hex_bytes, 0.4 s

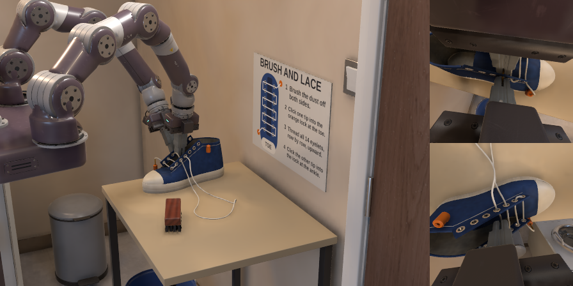R -116 677 1769, -10 99 10, -86 -4 -51, 2. L -136 683 1803, 35 82 -46, -86 9 -51, 2. Base. Camera 782, 0 35 94, 100 1 0

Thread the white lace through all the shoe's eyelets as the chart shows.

7FB800800800800800D19800800800800800800FEC800800800
